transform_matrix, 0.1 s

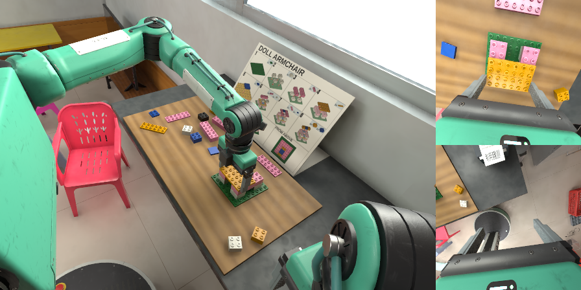R 441 -335 268, 0 0 -100, 0 -100 0, 110. L 559 60 68, 2 1 -100, 18 -98 0, 95. Base. Camera 288 -346 642, 34 64 -69, 92 -39 8
right matrix: 1.000 0.000 -0.001 0.441 0.000 -1.000 0.001 -0.335 -0.001 -0.001 -1.000 0.268; gripper: 0.110
left matrix: 0.983 0.183 0.023 0.559 0.183 -0.983 0.006 0.060 0.024 -0.002 -1.000 0.068; gripper: 0.095
base: 0.000 0.000 0.000

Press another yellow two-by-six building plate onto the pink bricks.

right matrix: 1.000 0.000 -0.001 0.442 0.000 -1.000 0.000 -0.335 -0.001 0.000 -1.000 0.268
left matrix: 0.983 0.183 0.007 0.558 0.183 -0.983 0.008 0.059 0.008 -0.007 -1.000 0.057; gripper: 0.085
